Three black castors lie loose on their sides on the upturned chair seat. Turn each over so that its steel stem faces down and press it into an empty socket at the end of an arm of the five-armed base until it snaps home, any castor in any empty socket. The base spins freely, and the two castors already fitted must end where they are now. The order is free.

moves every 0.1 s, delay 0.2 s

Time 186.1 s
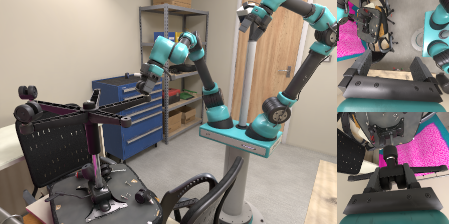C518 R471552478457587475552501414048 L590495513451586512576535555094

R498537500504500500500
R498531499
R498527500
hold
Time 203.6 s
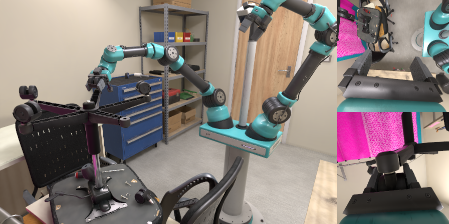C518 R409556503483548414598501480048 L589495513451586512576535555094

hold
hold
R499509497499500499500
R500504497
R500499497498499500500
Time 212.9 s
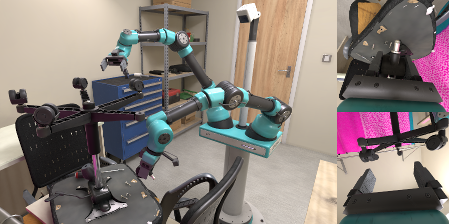C518 R427534527483545412598500481094 L475629445462593503472491405048

L508446502502493510500
L508446502502494510500
L508446501502494510500
L508446500502493511500
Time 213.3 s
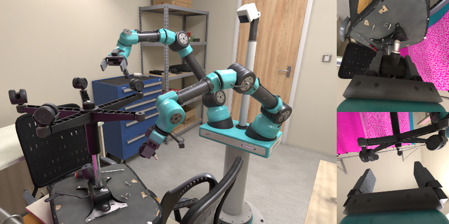C518 R427534527483545412598500481094 L478605446448585501483490402048

L508446500502492511500
L507445498502493511500
L506445496502493511500
L504446493502493511500
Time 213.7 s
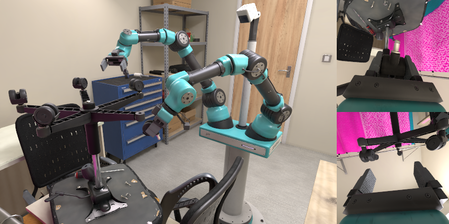C518 R427534527483545412598500481094 L481581445434575496496492400048

L501447487502492512500
L498450481502492512500
L496453474501492512500
L492458471501492512500
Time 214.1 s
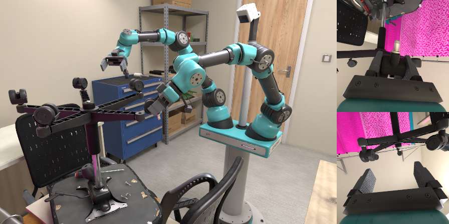C518 R427534527483545412598500481094 L482557440423563490509496400048

L489466471501492511500
L488478475500494509500
L488490480500496506500
L488498486500497503500
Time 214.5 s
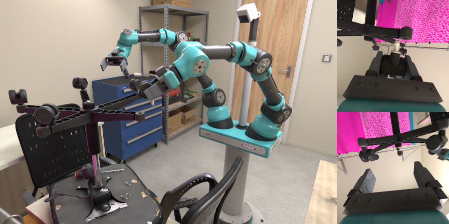C518 R427534527483545413598500481094 L477543428416551482520499402048

L490502492
L494503496500500501500
L497503499
hold
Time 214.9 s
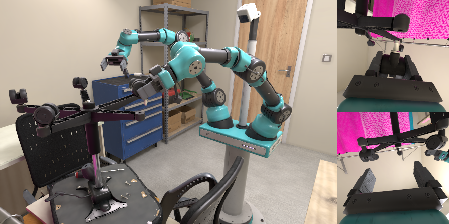C518 R427534527483545413598500481094 L473543424415548480522500403048

hold
hold
L497502498
L493505497
L490508496499500499500
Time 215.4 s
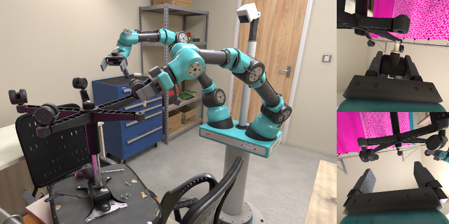C518 R427534527483545412598500481094 L473543424415548481522500403048

L490507496
L493508497
L497507498
L499507499
